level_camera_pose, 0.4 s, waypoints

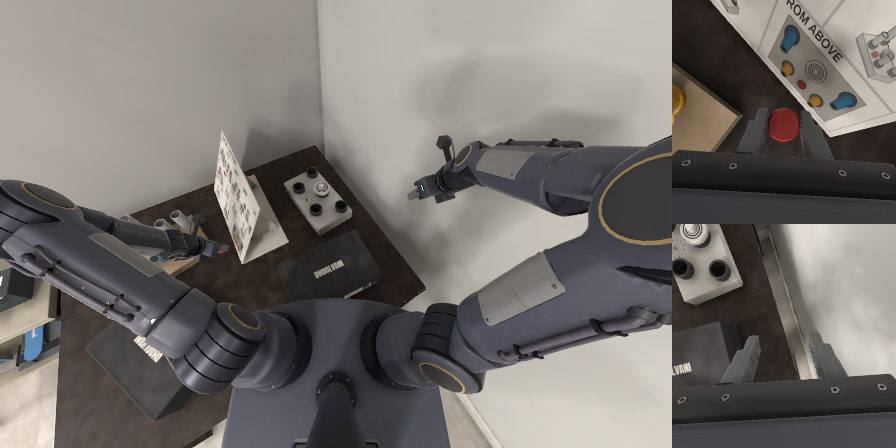R 248 511 411, -13 91 41, 95 0 30, 53. L -437 770 365, 12 91 40, 96 0 -28, 33. Base. Head 0 59. Camera 848, 0 86 52, 100 0 0
R562628353487591541595500530053 L391693341512591540596500472033 B500500500 E500500

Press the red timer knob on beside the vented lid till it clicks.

L401657349511591541597500474000
